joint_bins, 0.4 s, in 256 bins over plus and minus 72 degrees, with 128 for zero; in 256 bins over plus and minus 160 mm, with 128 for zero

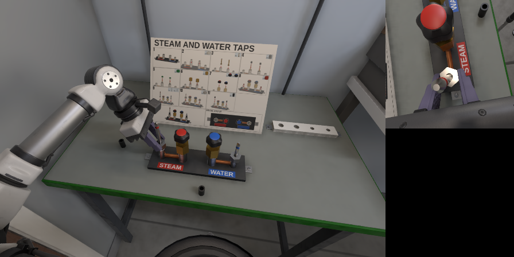R joints -93 87 75 115 63 93 62, 591 165 83, 1 -44 -90, -100 -3 0, 28. Torso joints 570. Base. Head 8 46. Camera 250 12 513, 69 10 -72, 15 -99 0

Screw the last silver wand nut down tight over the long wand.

127 127 130 129 130 127 129 46 127 128 128 128 128 128
